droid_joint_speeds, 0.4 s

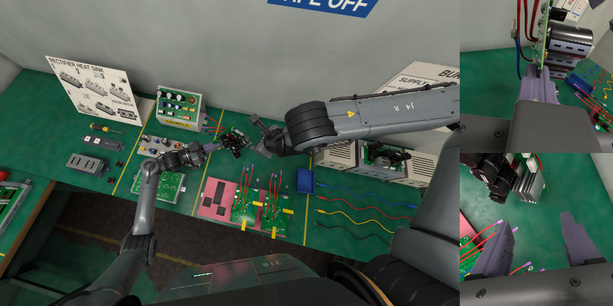R joints 104 42 -107 135 -72 -21 -49, 414 -145 286, 39 10 -91, 71 -66 23, 56. L joints 6 12 -7 87 -69 11 21, 463 13 188, 25 -97 -1, -93 -24 27, 2. Torso joints 513. Base. Camera 211 -7 817, 31 -4 -95, -14 -99 0

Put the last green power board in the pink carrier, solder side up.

[0.20, -0.94, -0.12, -0.34, 0.11, 0.15, 0.62, 0.41, -0.16, 0.34, 0.09, 0.16, -0.03, 0.31, 1.71, 1.00, 0.003, 0.000, 0.000, 0.000]
